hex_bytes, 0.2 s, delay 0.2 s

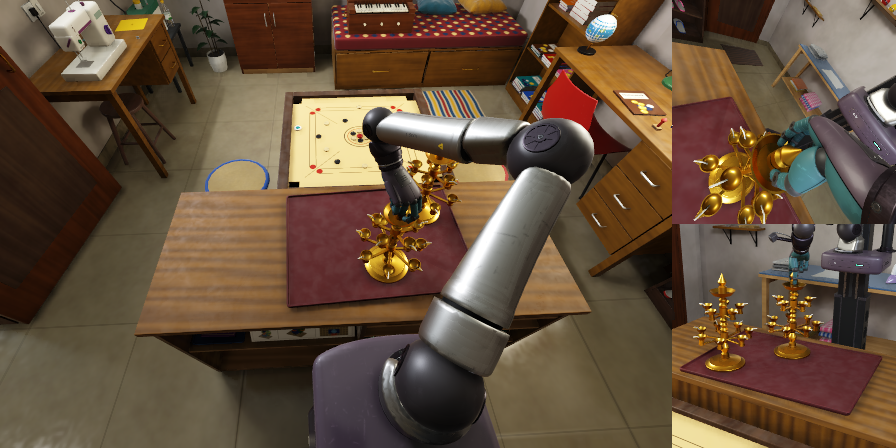R 176 628 493, 0 100 1, 58 1 -81, 35, tips 15 22 124, 24 73 125, 6 72 125, -10 40 66, -22 40 59. Base. Head -6 54. Camera 1717, 0 81 58, 100 0 0

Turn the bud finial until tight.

8018067FE7EE7FD2E6A14800800800800800800800800800800800800800800800800800800800800
